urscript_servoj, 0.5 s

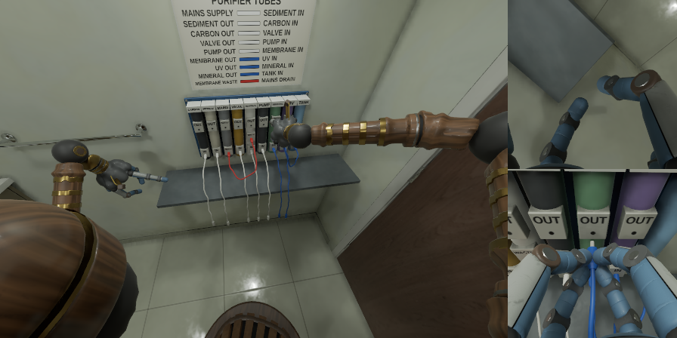R joints 24 103 -105 107 28 -54 -132, 843 96 1154, 83 34 -44, -1 -79 -62, 9, tips 0 -14 178, 15 0 178, 0 14 178, -14 0 178. L joints 99 44 -55 112 61 -112 6, 470 671 978, 33 -13 -94, -91 -32 -27, 24, tips 0 22 179, 146 0 158, 0 -22 179, -146 0 157. Torso joints 338. Base. Head 15 44. Camera 116 25 1586, 69 19 -70, 26 -97 0
servoj([0.4200, 1.8018, -1.8413, 1.8729, 0.4865, -0.9353, -2.3022]) # right
rq_move(243) # right
set_thumb([0.000, -0.014, 0.178]) # right
set_index([0.015, 0.000, 0.178]) # right
set_middle([0.000, 0.014, 0.178]) # right
set_ring([-0.014, 0.000, 0.178]) # right
servoj([1.7278, 0.7599, -0.9642, 1.9463, 1.0660, -1.9608, 0.1042]) # left
rq_move(223) # left
set_thumb([0.000, 0.022, 0.179]) # left
set_index([0.146, 0.000, 0.158]) # left
set_middle([0.000, -0.022, 0.179]) # left
set_ring([-0.146, 0.000, 0.157]) # left
set_torso([0.338])
set_base([0.000, 0.000, 0.0000])
set_head([0.2630, 0.7664])

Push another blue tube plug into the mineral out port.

servoj([0.4159, 1.7969, -1.8427, 1.8603, 0.4835, -0.9291, -2.3025]) # right
rq_move(255) # right
set_thumb([0.000, 0.004, 0.167]) # right
set_index([-0.012, 0.000, 0.160]) # right
set_middle([0.000, -0.012, 0.160]) # right
set_ring([0.012, 0.001, 0.160]) # right
servoj([1.7275, 0.7599, -0.9640, 1.9450, 1.0665, -1.9605, 0.1035]) # left
set_index([0.145, 0.000, 0.158]) # left
set_middle([0.000, -0.023, 0.179]) # left
set_ring([-0.145, 0.000, 0.158]) # left
set_base([0.000, 0.000, 0.0002])
set_head([0.2612, 0.7668])
